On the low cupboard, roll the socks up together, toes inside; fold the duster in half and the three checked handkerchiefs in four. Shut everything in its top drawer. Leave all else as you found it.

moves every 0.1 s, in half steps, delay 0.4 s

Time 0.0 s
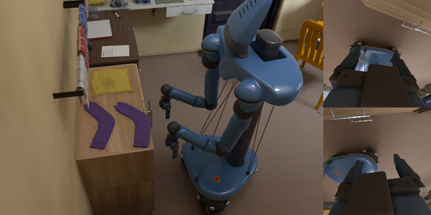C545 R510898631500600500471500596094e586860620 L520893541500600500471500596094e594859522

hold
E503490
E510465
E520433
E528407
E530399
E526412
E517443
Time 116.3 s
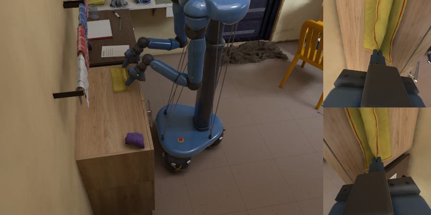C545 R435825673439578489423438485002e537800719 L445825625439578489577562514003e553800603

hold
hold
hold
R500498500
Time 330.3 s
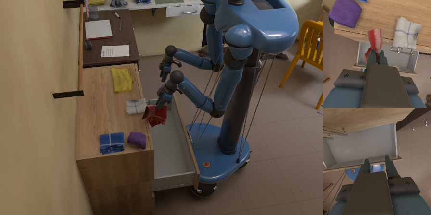C545 R503838657477597495482501598045e594803654 L498805553457590492482500598012e583805551

L540554479503500482500
L535554478503500482500
L532554479503500482500
L528552479501500482500
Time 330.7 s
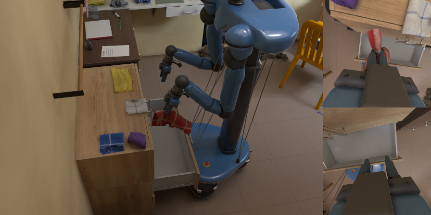C545 R503838657477597495482501598045e594803654 L510815551466594494482500598012e594805549

L527552476501500482500
L523552474504500480500
L521550475503500482500
L511530484502500490500
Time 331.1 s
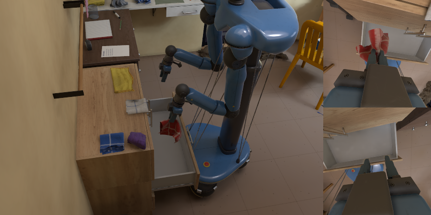C545 R503838657477597495482501598045e594803654 L518827546479598497482499598012e601805550

hold
hold
hold
hold
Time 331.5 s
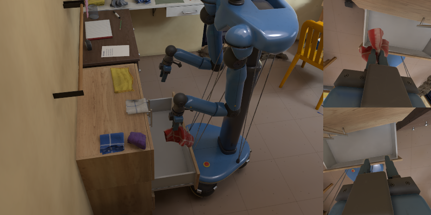C545 R503838657477597495482501598045e594803654 L522837541492600499482500598012e602805551

hold
hold
hold
R500502500 L500500500
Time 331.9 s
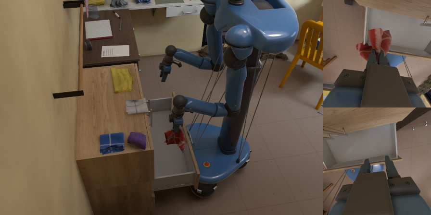C545 R503838657477597495482501598045e594803654 L523840540494600499482500598012e602805551

R500506500e500508500 L500506500e498508500
R500516500e500518500 L500516500e498518500
R500524500e500526500 L500526500e498526500
R500534500e500534500 L500534500e498534500
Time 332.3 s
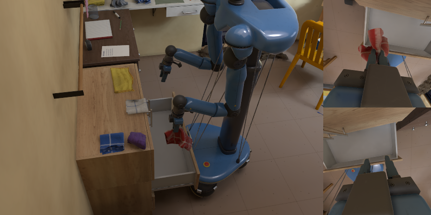C545 R503838657477597495482501598045e594803654 L523840540494600499482500598012e602805551

R500542500e500540500 L500540500e500540500
R500548500e502542500 L500548500e500542500
R500550500e502540500 L500550500e502542500
R502546500e502540500 L500546500e502540500
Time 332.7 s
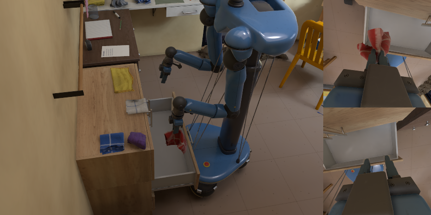C545 R503842657477597495482501598045e594806654 L523843540494600499482500598012e602808551

R500542500e502540500 L500542500e500540500
R500536500e500540500 L500536500e498540500
R500536500e500540500 L500536500e498540500
R500540500e500540500 L500540500e500540500
